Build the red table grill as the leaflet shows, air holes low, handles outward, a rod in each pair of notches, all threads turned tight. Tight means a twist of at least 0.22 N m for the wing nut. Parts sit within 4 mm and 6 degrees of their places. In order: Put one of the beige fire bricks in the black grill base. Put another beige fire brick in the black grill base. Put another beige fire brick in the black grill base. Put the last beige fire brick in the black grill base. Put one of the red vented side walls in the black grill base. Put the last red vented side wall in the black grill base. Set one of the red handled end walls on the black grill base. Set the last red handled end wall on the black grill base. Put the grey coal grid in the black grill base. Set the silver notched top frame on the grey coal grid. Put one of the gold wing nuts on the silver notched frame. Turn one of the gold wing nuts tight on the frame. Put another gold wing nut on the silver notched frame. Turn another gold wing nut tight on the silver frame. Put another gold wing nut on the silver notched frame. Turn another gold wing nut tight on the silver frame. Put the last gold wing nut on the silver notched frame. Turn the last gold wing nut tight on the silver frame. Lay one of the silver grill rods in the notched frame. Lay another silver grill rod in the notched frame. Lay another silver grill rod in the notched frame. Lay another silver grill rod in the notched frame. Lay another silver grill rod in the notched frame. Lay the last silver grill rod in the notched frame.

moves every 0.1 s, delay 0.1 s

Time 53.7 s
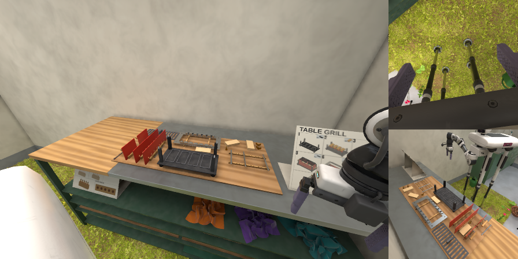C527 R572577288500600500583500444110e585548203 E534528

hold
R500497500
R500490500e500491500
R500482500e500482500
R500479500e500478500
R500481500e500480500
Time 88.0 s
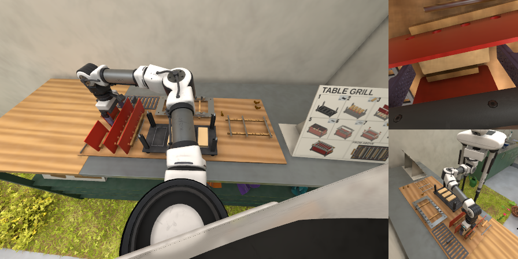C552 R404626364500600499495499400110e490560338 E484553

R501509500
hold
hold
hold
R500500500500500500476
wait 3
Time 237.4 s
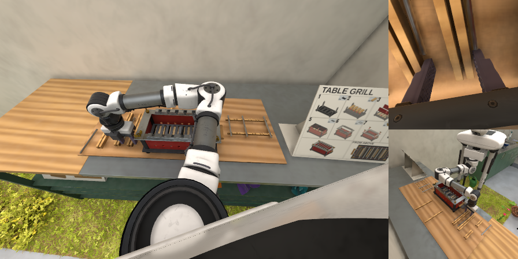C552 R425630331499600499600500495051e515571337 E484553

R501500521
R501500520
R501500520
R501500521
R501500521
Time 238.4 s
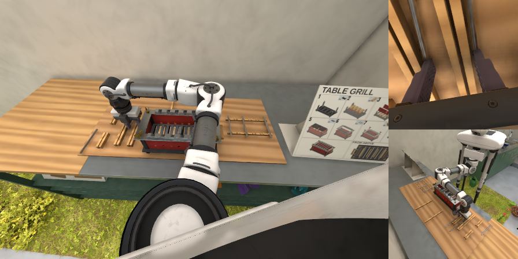C552 R426630353499600499600501495051e515571337 E484553

R500500521
R500500519
R501500516
R501500512
R500500506
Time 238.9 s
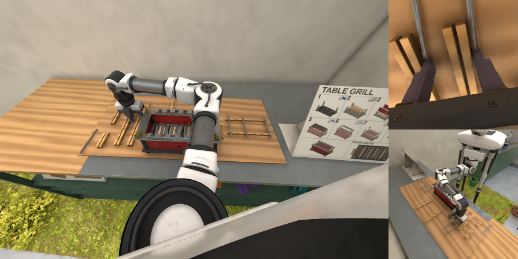C552 R426630364499600499600501495051e513571338 E484553

R500500502
hold
hold
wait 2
R500501500
hold
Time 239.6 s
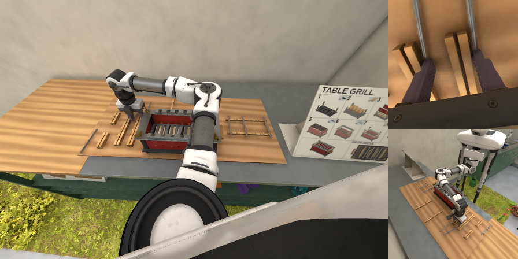C552 R426630365499600499600501495051e512571338 E484553

hold
hold
R500489500e500499500
R501478502500500500483
R509470508
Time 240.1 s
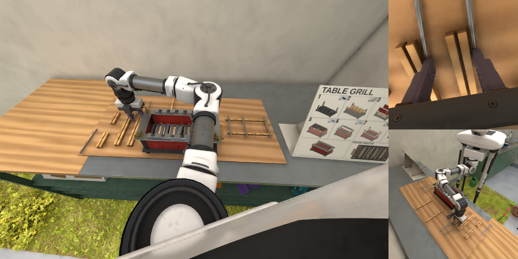C552 R426628365499600499600501495051e512571338 E484553

R517467515
R519474516
R516484513
R509493507
hold
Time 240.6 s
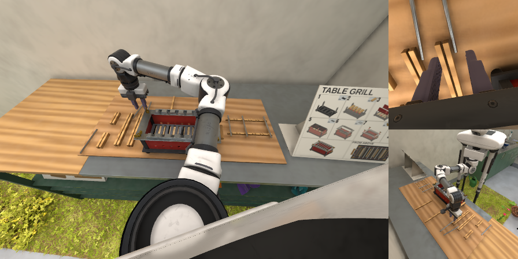C552 R434615372499600500600501495034e516565337 E484553

hold
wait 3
R500509506500500500490
R500519511
R500528514500501500500
R500532514
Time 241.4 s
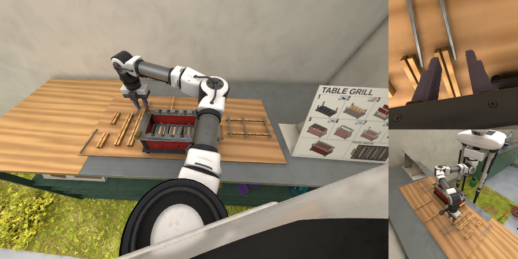C552 R434619375499600500600501495034e516567337 E484553

R500527509
R500519503
R500510501
hold
hold
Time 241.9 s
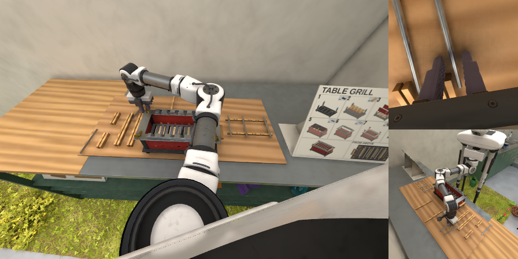C552 R434631379499600500600501494024e514573338 E484553

hold
R500500500500500500476
hold
hold
hold
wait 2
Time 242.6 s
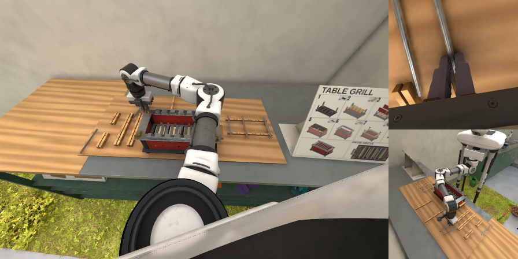C552 R434631379499600500600501494007e515573338 E484553

R500495500
R500486500
R501473499
R501460498
R504450493
R509445486
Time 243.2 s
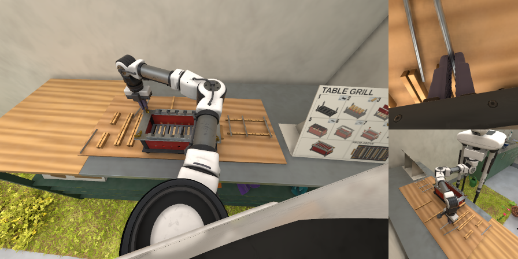C552 R434620378499600500600501494007e515567337 E484553

R515447476
R520454465499500500500
R524464457
R528474452e538477479
R530485448e541478475
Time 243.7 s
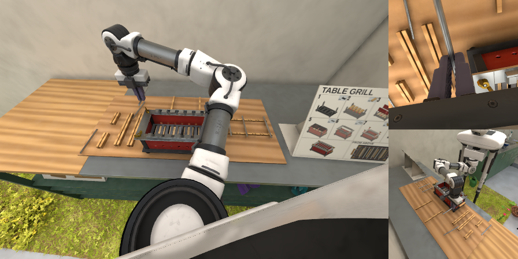C552 R443594363499600500600501494007e526554332 E484553

R531494445e542489475
R530502448499499500500e537499478
R527508453e534503479
R521510462e526505483
R515510474
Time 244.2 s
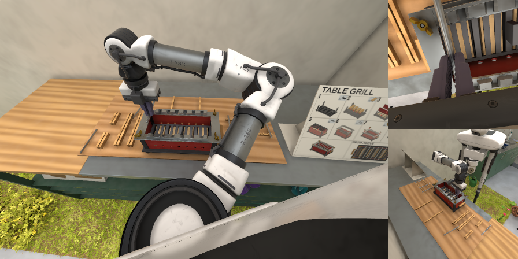C552 R460592336499600500600501495007e547548319 E484553

R509507485
hold
hold
hold
R499506500
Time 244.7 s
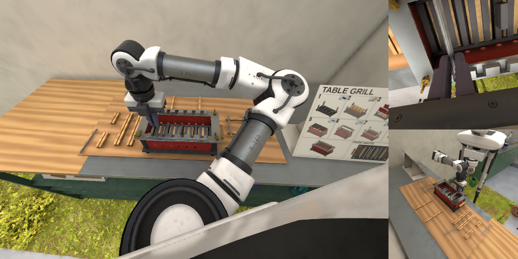C552 R464594328499600499600501495007e552550315 E484553

R499510500
R499510500
R499509500
R500508500
R500507500
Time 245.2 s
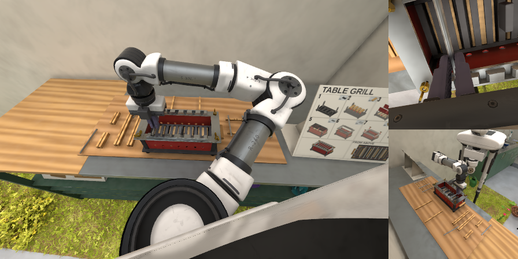C552 R464598328499600499600501495007e552552316 E484553

R500504500
hold
hold
R500501500500500500513
hold
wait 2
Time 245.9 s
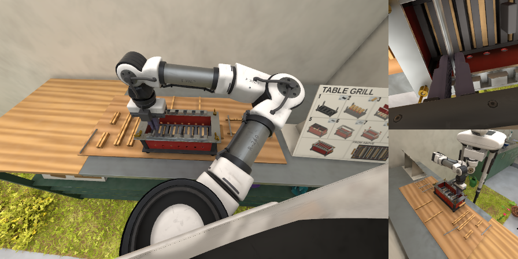C552 R464600328499600499600501495008e553552316 E484553

hold
hold
R500495500
R500487500
R494480506500501500514
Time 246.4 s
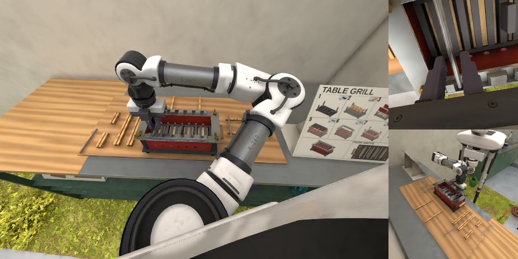C552 R464599328499600499600501495020e553552316 E484553

R484477516500502500500
R473481527500503500500
R465490536500504500500
R461499540500505500500
R459505542500505500500
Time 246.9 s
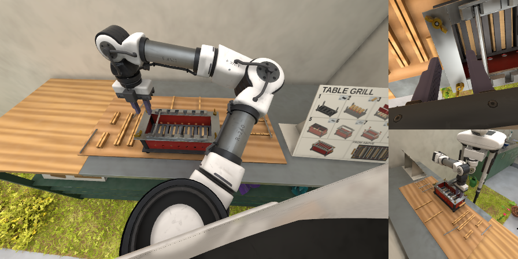C552 R451590341499600499599501490034e540547323 E484553

R459511542501505500500
R460516540501505500500
R461521539501505500500
R463526538501505500500
R468532533501504501500
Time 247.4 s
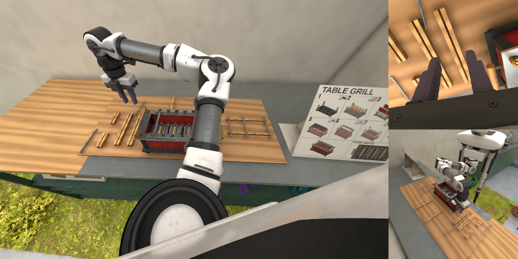C552 R429598363500600498598500480034e516549333 E484553

R474536526501503501500
R483534517
R492527508501501500500
R498517503
hold
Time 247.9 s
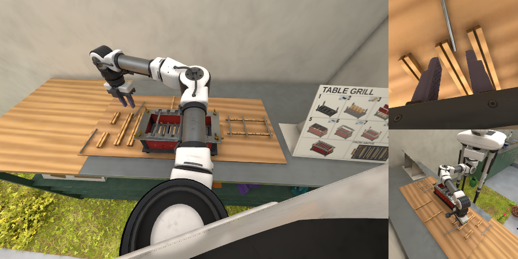C552 R419613373499600499597500476034e502558338 E484553

R500502500
hold
hold
R502508506500500500490
R503518511
R503528514
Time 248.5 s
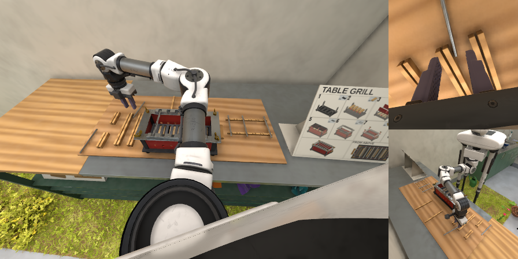C552 R419617375499600499597500476034e502560338 E484553

R503532513
R503528508
R501519503
R500510501
hold
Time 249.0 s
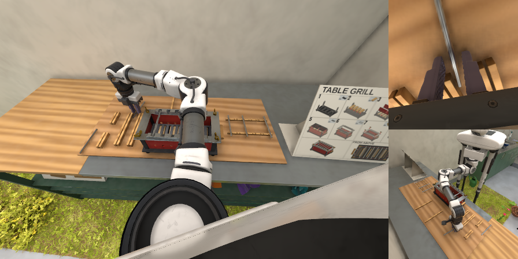C552 R420630379499600499597500476024e501567339 E484553

hold
R500500500500500500476
hold
hold
hold
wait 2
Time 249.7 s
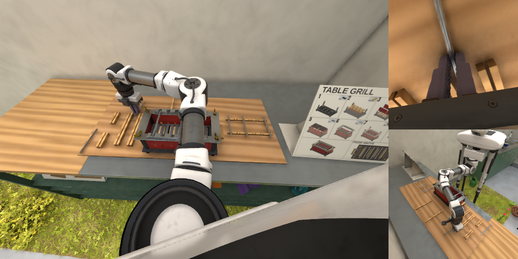C552 R420630379499600499597501476008e501568339 E484553

R500499500
R500492500
R500481499
R502467498
R505457495
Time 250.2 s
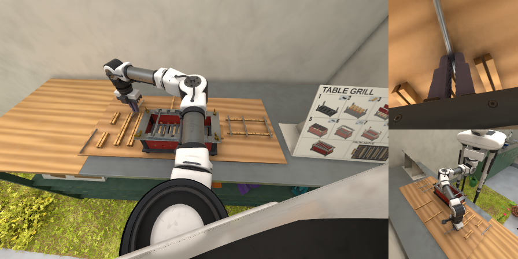C552 R420625379499600499597501476007e501566339 E484553

R513451488500499500500
R521450479500498500500
R529455471500497500500
R534463466499496500500
R538471463499496500500
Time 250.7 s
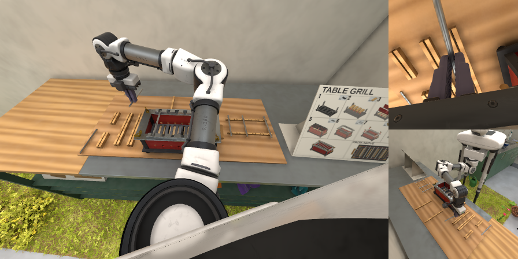C552 R431600368499600500598501480007e512553335 E484553

R541476460499496500500
R542482458499496499500
R543488457499495499500
R544494456499495500500
R544500457499495500500
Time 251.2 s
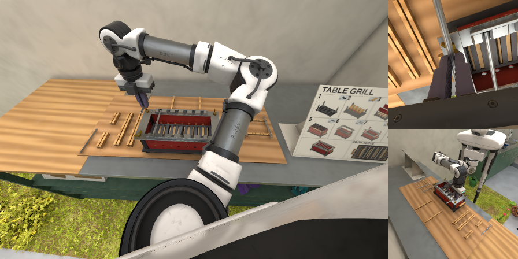C552 R454590346499600500599501488007e537546324 E484553

R540506461499496499500
R534510466499496499500e535507474
R524511475
R515510484500498500500
R507506492
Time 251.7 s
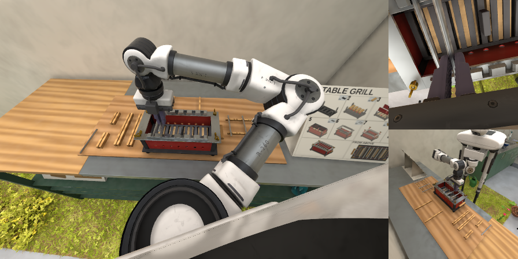C552 R471594329500600500600500494007e558550311 E484553

R502502498
hold
hold
R500505500
R500509501
R500509501
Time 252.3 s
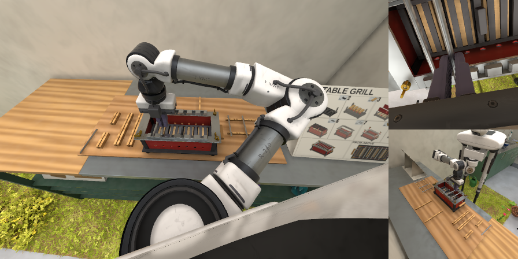C552 R472596327500600500600500495007e560551309 E484553

R500508500
R500508500
R500507500
R500504500
hold
